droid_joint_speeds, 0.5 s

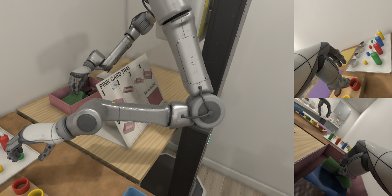R joints 53 13 -101 58 11 23 44, 530 179 62, 0 47 -88, -1 88 47, 0, tips 17 42 135, 26 55 136, 7 55 137, -11 51 132. L joints -37 5 27 122 7 -31 18, 254 603 150, 33 26 -91, -70 -58 -42, 44, tips 14 -21 134, 25 -81 135, 7 -81 135, -11 -82 132. Torso joints 941. Base. Camera -217 795 630, 38 -75 -54, -86 -50 7

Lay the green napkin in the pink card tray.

[-0.01, -0.01, -0.05, -0.06, 0.00, 0.02, 0.00, 1.00, 0.000, 0.000, 0.000, 0.000, 0.000, 0.000, 0.000, 0.000, 0.000, 0.000, 0.000, 0.000, 0.00, 0.00, 0.00, 0.00, 0.00, 0.00, 0.00, 0.57, 0.000, 0.000, 0.000, 0.000, 0.000, 0.000, 0.000, 0.000, 0.000, 0.000, 0.000, 0.000, 0.000, 0.000, 0.000, 0.000]
